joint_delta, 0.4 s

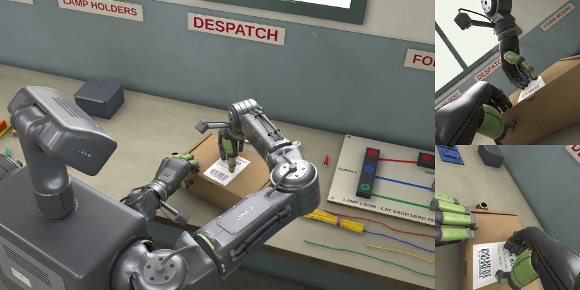R joints 97 18 -101 76 95 -55 9, 558 -2 103, -11 -10 -99, 65 75 -15, 43, tips 15 17 125, 21 77 125, 4 75 125, -12 77 122, -27 79 109. L joints 12 13 -49 123 -50 -71 55, 478 62 79, 72 8 -69, -68 -5 -73, 23, tips 15 -28 125, 20 -65 125, 4 -67 126, -12 -65 122, -27 -68 109. Torso joints 353. Base. Camera -381 -629 1114, 62 44 -64, 57 -82 0

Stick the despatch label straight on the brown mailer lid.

R500485527430528465438503t500500500i500501500m500504501r500500500 L511495509524525479465509t500505500i501493501m501499499r500494500l500495500 B500500500
